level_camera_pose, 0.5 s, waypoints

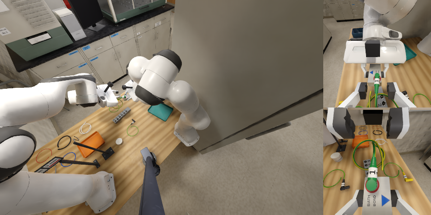R -287 731 527, -72 50 -48, -56 0 83, 40. L -328 647 492, 71 51 48, 56 0 -83, 34. Camera 897, 0 86 50, 100 0 0
R428683382428550452444500583040 L418662373571551548556500417034

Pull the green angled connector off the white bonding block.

R428683382428550451444500583030 L420666374571551548556500417034
